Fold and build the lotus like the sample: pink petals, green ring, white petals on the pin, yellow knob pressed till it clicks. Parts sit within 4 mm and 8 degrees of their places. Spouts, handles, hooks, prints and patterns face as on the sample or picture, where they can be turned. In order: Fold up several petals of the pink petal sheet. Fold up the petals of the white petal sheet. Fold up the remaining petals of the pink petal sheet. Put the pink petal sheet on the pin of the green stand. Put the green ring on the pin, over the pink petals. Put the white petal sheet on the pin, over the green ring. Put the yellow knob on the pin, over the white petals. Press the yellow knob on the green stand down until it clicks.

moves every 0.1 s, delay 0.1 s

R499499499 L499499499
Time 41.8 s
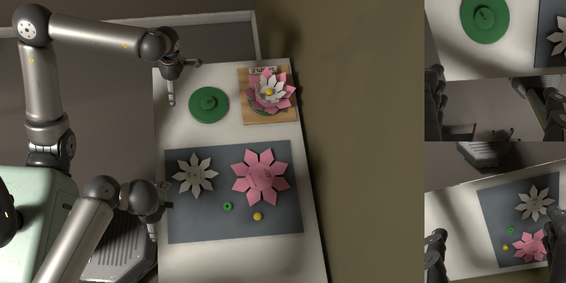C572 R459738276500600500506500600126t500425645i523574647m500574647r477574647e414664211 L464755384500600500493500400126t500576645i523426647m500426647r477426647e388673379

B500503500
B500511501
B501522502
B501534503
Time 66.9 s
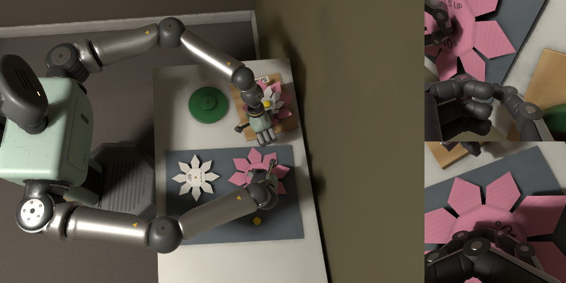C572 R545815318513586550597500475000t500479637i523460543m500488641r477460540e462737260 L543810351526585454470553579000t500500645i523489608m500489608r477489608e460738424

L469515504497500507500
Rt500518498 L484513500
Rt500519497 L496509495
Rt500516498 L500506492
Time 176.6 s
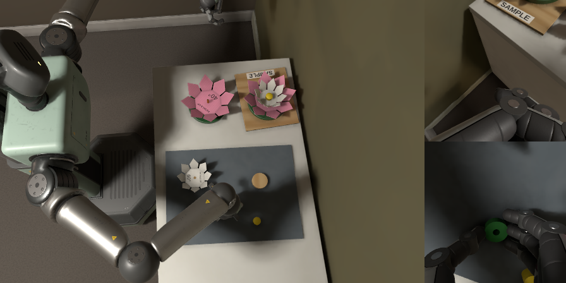C572 R509817285503600502575496566025t500479644i523517646m500522647r477516645e450721242 L508795477553576463432513427000t500508633i523539543m500515556r477540539e395742493

hold
R499498499i500499500r500499500
R499496499
R499491500
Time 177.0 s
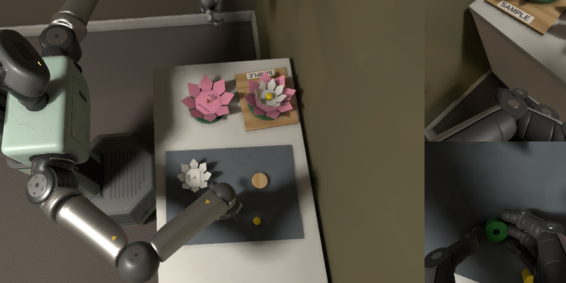C572 R509816285503600502575496566025t500479644i523516646m500522647r477515645e450720242 L508795477553576463432513427000t500508633i523539543m500515556r477540539e395742493

R499484502500499500500
R498477508500498500500
R497472516500497500500e502483511
R495471525499496500500e504480516
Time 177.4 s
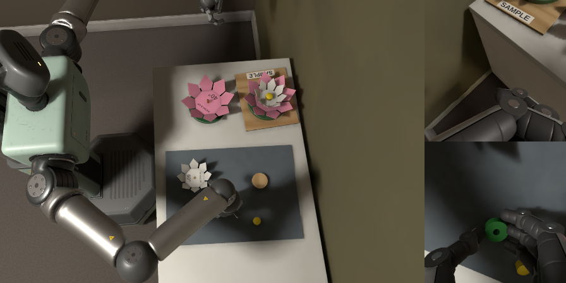C572 R508806290503600502573496569025t500479644i523516646m500522647r477515645e450716244 L508795477553576463432513427000t500508633i523539543m500515556r477540539e395742493

R493472535500494500500e506476523
R492478543500493500500e508479527
R491485548500493500500e512486532
R491491551500493501500e514493533
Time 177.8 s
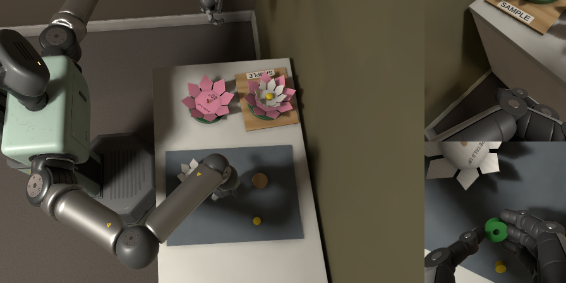C572 R505797309503600502565497576025t500479644i523516646m500522647r477515645e453707254 L508795477553576463432513427000t500508633i523539543m500515556r477540539e395742493

R491495553501493501500t500506499m500490497e514496535
R490497554501493500500
R490497554500492500500
R490496554500492500500
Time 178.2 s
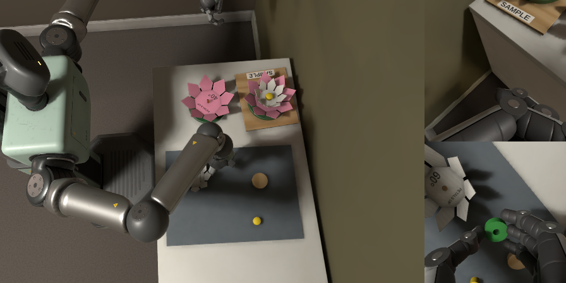C572 R502796330502600502558497582025t500479645i523516646m500522647r477515645e458705270 L508795477553576463432513427000t500508633i523539543m500515556r477540539e395742493

R490497554501493500500e508497544
R490496554501493500500e506498546
R490496554500493500500e504500548
R490497554500493500500e502502549
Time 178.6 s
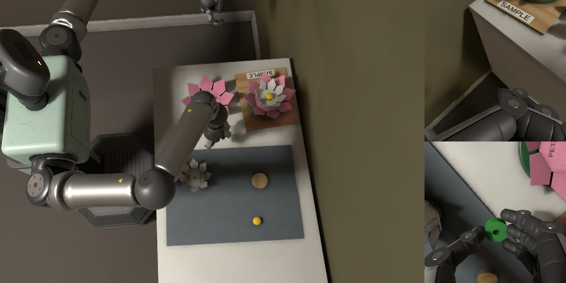C572 R498795357501600502548498588025t500479645i523516646m500522647r477515645e461704290 L508795477553576463432513427000t500508633i523539543m500515556r477540539e395742493

R490497554501492499500e499502550
R490499552501492500500e496504550
R490502551501493500500
R491505547500494500500
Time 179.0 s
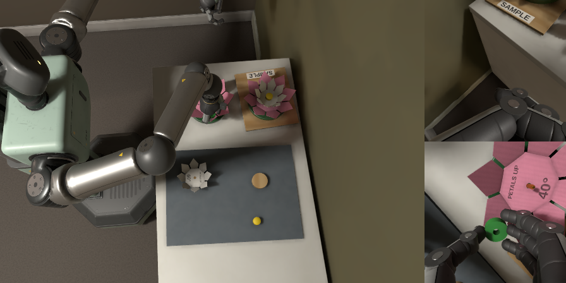C572 R494795380501600503537497593025t500479645i523516646m500522647r477515645e459706311 L508795477553576463432513427000t500508633i523539543m500515556r477540539e395742493

R493507540500494499500
R495506529501496499500
R496505518501497500500
R497504508
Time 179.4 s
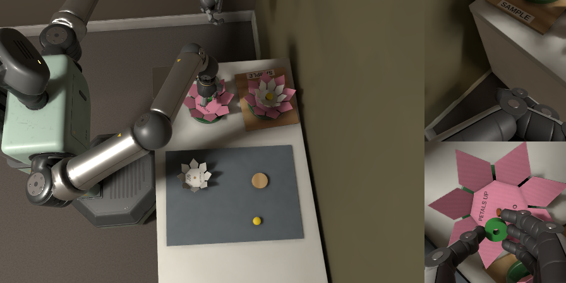C572 R492798391501600503532497595025t500479645i523516646m500522647r477515645e456709325 L508795477553576463432513427000t500508633i523539543m500515556r477540539e395742493

R498502503i500499500m500489497r500499500
hold
hold
hold
R499500498
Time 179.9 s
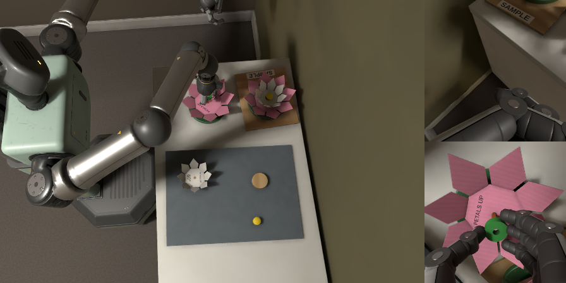C572 R492799392501600503532497595025t500479645i523515646m500522647r477514645e456710326 L508795477553576463432513427000t500508633i523539543m500515556r477540539e395742493

R499502498
R499505498
R499508498
R498509498
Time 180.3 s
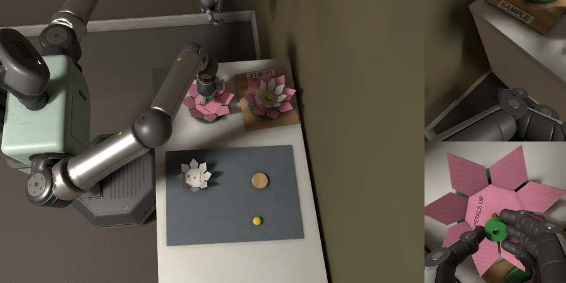C572 R492802392501600503532497595025t500479645i523515646m500522647r477514645e456711325 L508795477553576463432513427000t500508633i523539543m500515556r477540539e395742493

R498508498
R499505498
R499503498
hold
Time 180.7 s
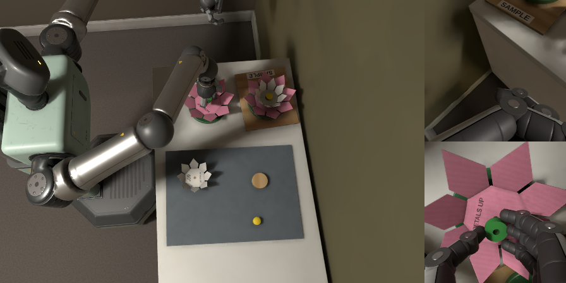C572 R492804392501600503532497595025t500479645i523515646m500522647r477514645e457713325 L508795477553576463432513427000t500508633i523539543m500515556r477540539e395742493

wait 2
R499499499
R500500499
R499501499
R499503499
R499504499
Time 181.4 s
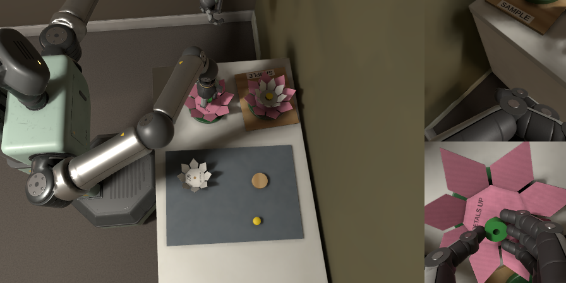C572 R492805392501600503532497595025t500479645i523515646m500522647r477514645e457714325 L508795477553576463432513427000t500508633i523539543m500515556r477540539e395742493

R499504499
R499504499
R499504499
R499504499
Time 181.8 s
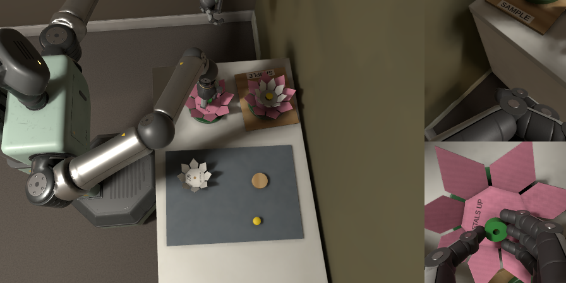C572 R492807392501600503532497595025t500479645i523515646m500522647r477514645e457715326 L508795477553576463432513427000t500508633i523539543m500515556r477540539e395742493

R499504499
R499504499
R499504499
R499504499
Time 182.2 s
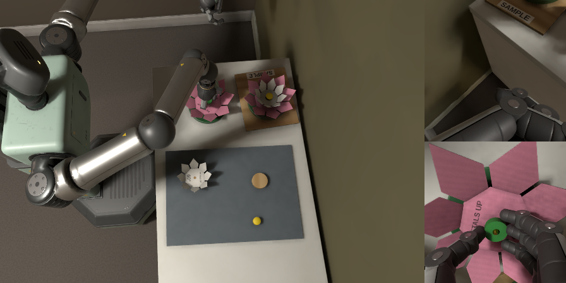C572 R492809392501600503532497595025t500479645i523515646m500522647r477514645e458716326 L508795477553576463432513427000t500508633i523539543m500515556r477540539e395742493

R499505499
hold
R499501499
hold
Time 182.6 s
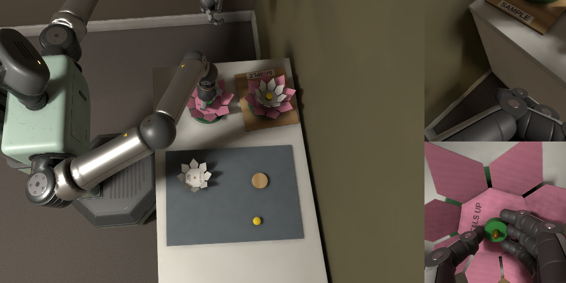C572 R492811392501600503532497595025t500479645i523515646m500521647r477514645e458717326 L508795477553576463432513427000t500508633i523539543m500515556r477540539e395742493

hold
Rt500503499m500494498
Rt500499500m500499500
Ri500501500m500501500r500501500
hold
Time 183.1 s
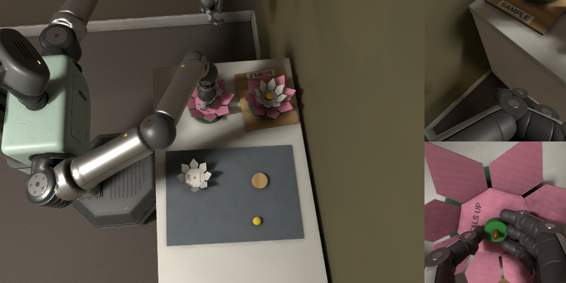C572 R492811392501600503532497595027t500478645i523515646m500522647r477514645e458717326 L508795477553576463432513427000t500508633i523539543m500515556r477540539e395742493

Rt500499500i500502500m500501500r500502500
Ri500502500m500501500r500502500
Rt500495500i500506500m500505500r500506500
Rt500491500i500510501m500507500r500510501
Rt500490499i500510500m500505499r500510501
Rt500491499i500507500m500502499r500508501
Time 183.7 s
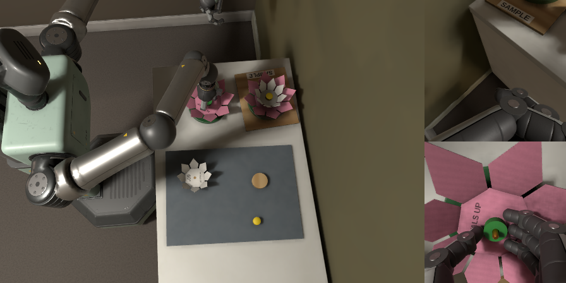C572 R492811392501600503532497595037t500473645i523522646m500528647r477522646e458717326 L508795477553576463432513427000t500508633i523539543m500515556r477540539e395742493

Rt500495500i500504501
Rt500501500i500502501
R499498498
R499496498t500503500
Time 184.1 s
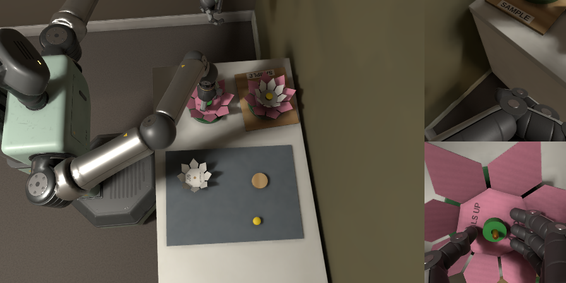C572 R492811392501600503532497595043t500468645i523528647m500528646r477527646e458717326 L508795477553576463432513427000t500508633i523539543m500515556r477540539e395742493

R499492499e497495503
R499487499e496492503
R499485499t500501500e496492503
R499484499
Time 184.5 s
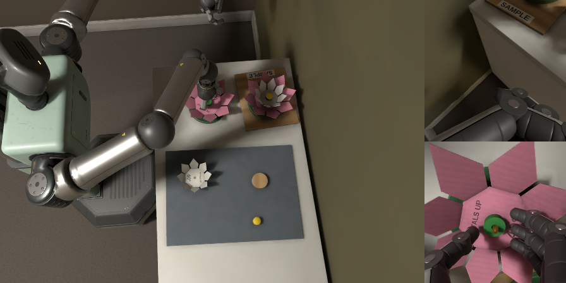C572 R492806392501600503532497595041t500469645i523528647m500528646r477527646e457714325 L508795477553576463432513427000t500508633i523539543m500515556r477540539e395742493

R499486499
R499490499
R499495498
R499498498
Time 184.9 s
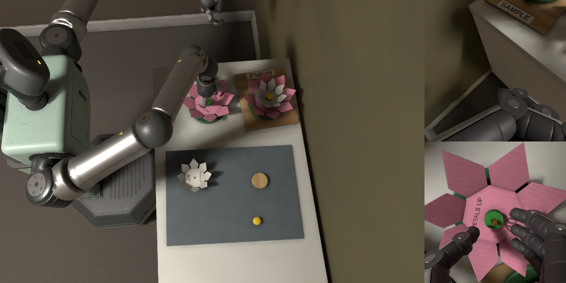C572 R492802392501600503532497595041t500470645i523528647m500528646r477527646e456712325 L508795477553576463432513427000t500508633i523539543m500515556r477540539e395742493

hold
hold
R498497499
R498494499
R499493499
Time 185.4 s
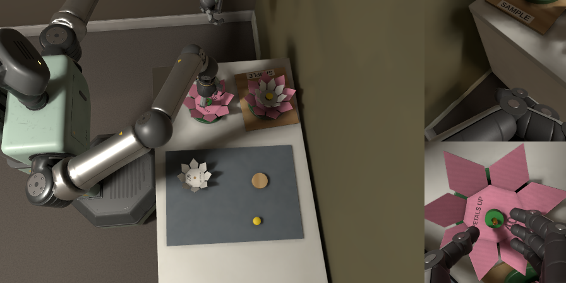C572 R492801392501600503532497595041t500470645i523528647m500528646r477527646e456711325 L508795477553576463432513427000t500508633i523539543m500515556r477540539e395742493

R499493498
R499493499
R499493499
hold
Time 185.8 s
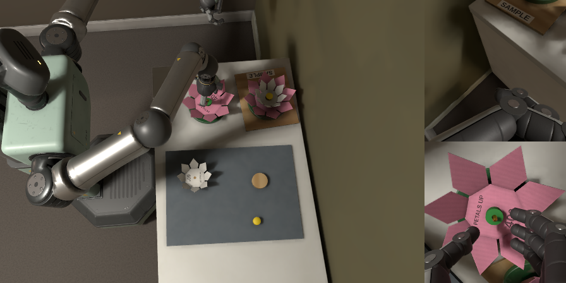C572 R492798392501600503532497595041t500470645i523528647m500528646r477527646e456710325 L508795477553576463432513427000t500508633i523539543m500515556r477540539e395742493

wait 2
Rt500498501i500504501m500502501r500505501
Rt500487504i500517502m500513503r500519503
Rt500474505i500543500m500529504r500547499
Rt500463501i500566485m500538500r500558491
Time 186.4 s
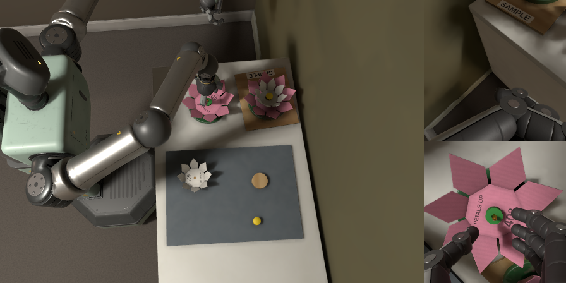C572 R492798392501600503532497595052t500465647i523537649m500535648r477537649e455709325 L508795477553576463432513427000t500508633i523539543m500515556r477540539e395742493

Rt500465498i500557481m500534497r500551485
Rt500476496
Rt500485496i500514490r500513491
Ri500506495r500511491
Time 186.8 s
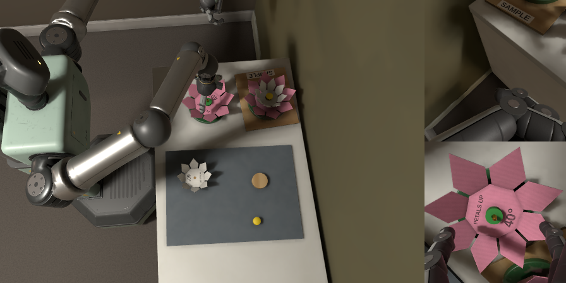C572 R492798392501600503532497595126t500429647i523599632m500572647r477594636e455709325 L508795477553576463432513427000t500508633i523539543m500515556r477540539e395742493

Rt500496498
R499499497t500501499m500497500
R498498494501500499500t500506500i500501499m500493500
R498498490502499499500t500509500m500490500
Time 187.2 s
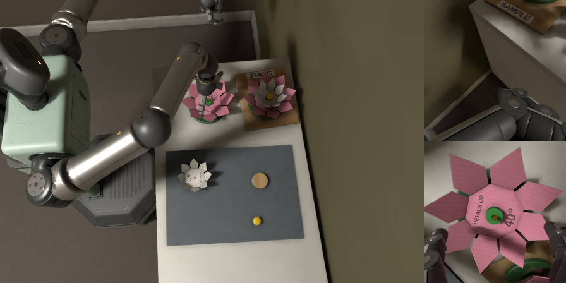C572 R492798392501600503532497595126t500426645i523602629m500572647r477602629e456709324 L508795477553576463432513427000t500508633i523539543m500515556r477540539e395742493

R497497484502498499500t500511500m500489500
R496497477502498500500t500510499m500489499
R496496472504497500500t500508499m500489499
R495496467505496499500t500506500m500489500e507494456
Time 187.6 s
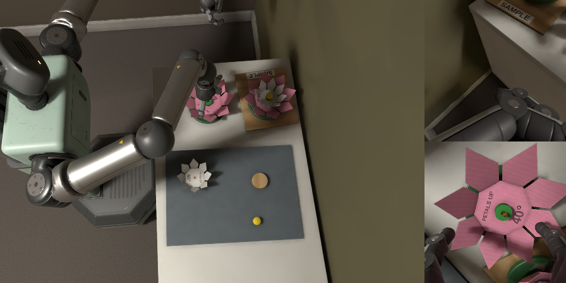C572 R491797383502600508528492596099t500439645i523603629m500556647r477602629e460707310 L508795477553576463432513427000t500508633i523539543m500515556r477540539e395742493

R495495462505496499500t500506500m500489500
R494494459505496499500t500507500m500489500
R494494459505496500500t500508500m500488500
R494495458505496500500t500509500m500488500
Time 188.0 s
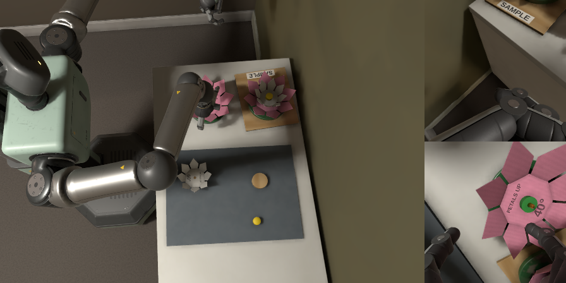C572 R489795366502599515522484596081t500446645i523603629m500544646r477602629e461706287 L508795477553576463432513427000t500508633i523539543m500515556r477540539e395742493

R495494458506496499500t500509499m500488500e493500448
R494494458506495499500t500509500m500488500e489500450
R494495457505495499500t500509500m500488500e487503451
R494495458505496500500t500509500m500488500e484504453
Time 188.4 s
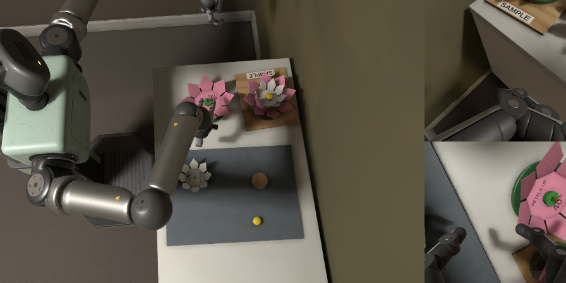C572 R487793351502597523516477596061t500453645i523603629m500532647r477602629e456706264 L508795477553576463432513427000t500508633i523539543m500515556r477540539e395742493

R495494458505496500500t500509500m500489500
R495495459505496499500t500510500m500495500
R495495459505496499500t500511500m500496500
R494495459506495499500t500512500
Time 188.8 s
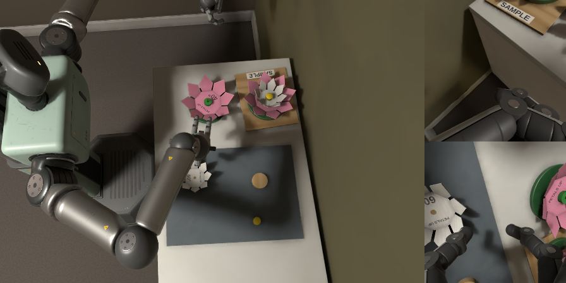C572 R485791333502595531510469595040t500463645i523603629m500521647r477602629e447709244 L508795477553576463432513427000t500508633i523539543m500515556r477540539e395742493

R494495458506495500500t500512500
R494496458505496500500t500506500e472510466
R495499460505496499500t500503499i500498502m500493498r500498502e473510472
R495503463505496499500t500502500i500501500m500499500r500501500
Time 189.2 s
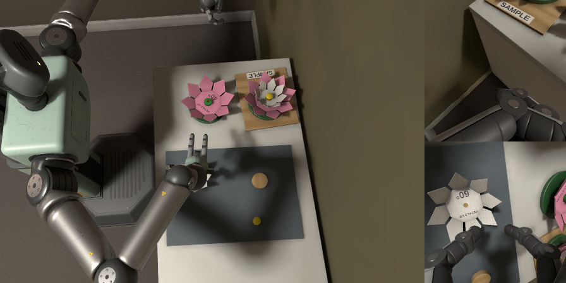C572 R482790316500592539503461592028t500474645i523603629m500519647r477602629e434714227 L508795477553576463432513427000t500508633i523539543m500515556r477540539e395742493

R495507465505496499500t500505500
R496510469505496499500t500503500i500499500m500499500r500501500
R497513473504496500500t500506499i500497502m500493498r500496504
R497514478503497500500t500502500i500501499m500502500r500499501
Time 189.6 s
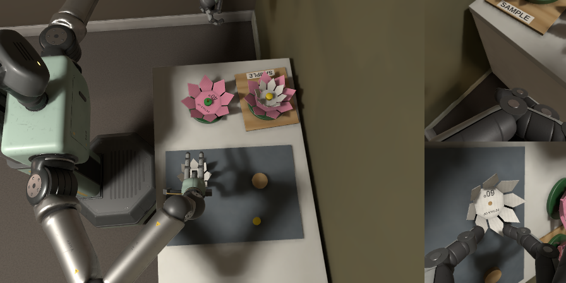C572 R481794301498588547497453588021t500477645i523599632m500516646r477602629e425722218 L508795477553576463432513427000t500508633i523539543m500515556r477540539e395742493

R498514484502498500500t500502500i500502498
R498511489502499499500i500505496r500502498
R498507493
R499504496501499500500
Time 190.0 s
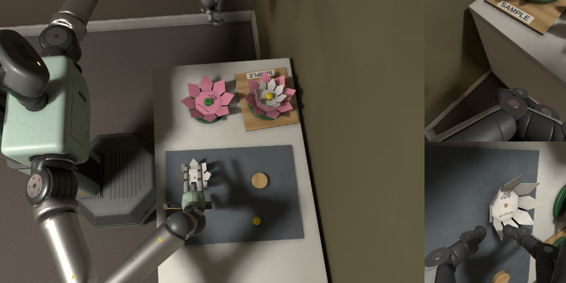C572 R480799296498587549495451587022t500479645i523600632m500519646r477601631e421725216 L508795477553576463432513427000t500508633i523539543m500515556r477540539e395742493

Ri500503497r500502498
Rr500503497
hold
Ri500503497
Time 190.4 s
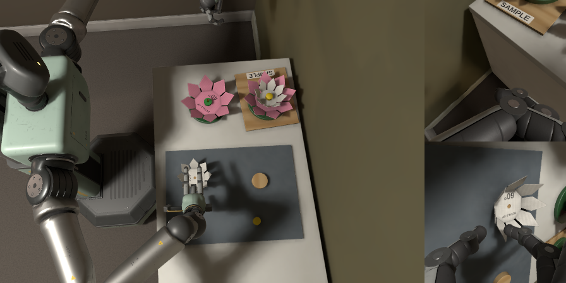C572 R480799296497587550494450586022t500479645i523600631m500519646r477600631e421726216 L508795477553576463432513427000t500508633i523539543m500515556r477540539e395742493

R498500500
R499501501
R499504503501501500500
R499508505
R498512506501500500500
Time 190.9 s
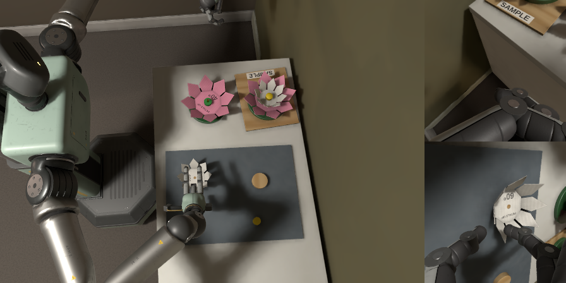C572 R480801297498586550495449586022t500479645i523600631m500519646r477600631e422726216 L508795477553576463432513427000t500508633i523539543m500515556r477540539e395742493

R498513508
R498513508e507500504
R499512507e507499504
R499508505
